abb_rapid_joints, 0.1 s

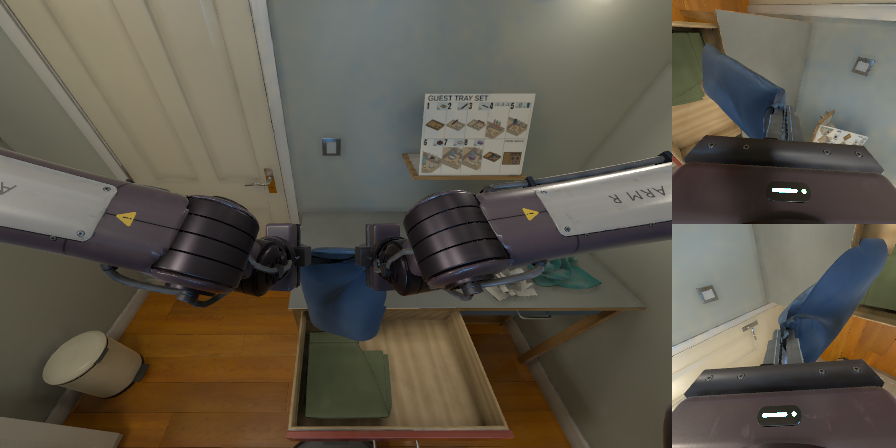R joints 120 36 -104 138 -72 -26 97, 452 -63 1271, 69 18 -70, -71 -1 -70, 6. L joints 139 32 -122 140 -57 -22 100, 451 75 1271, 69 -17 -70, 71 0 70, 4. Torso joints 929. Base. Head 0 43. Camera 138 1 1646, 73 0 -68, 0 -100 0
T_ROB_R: MoveAbsJ [120.2,36.3,-104.0,138.1,-72.2,-26.5,96.5], vmax, fine, tool0;
T_ROB_R: g_MoveTo 6.3;
T_ROB_L: MoveAbsJ [138.8,32.0,-121.8,140.2,-57.0,-21.8,99.7], vmax, fine, tool0;
T_ROB_L: g_MoveTo 4.2;
Set_torso [929.3];
Set_base [0.0,0.0,0.0];
Set_head [0.1,43.0];

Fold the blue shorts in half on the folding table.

T_ROB_R: MoveAbsJ [118.8,36.1,-105.0,137.4,-71.0,-25.5,96.1], vmax, fine, tool0;
T_ROB_R: g_MoveTo 7.0;
T_ROB_L: MoveAbsJ [136.9,31.5,-122.7,139.7,-56.2,-21.4,99.4], vmax, fine, tool0;
T_ROB_L: g_MoveTo 5.5;
Set_torso [928.4];
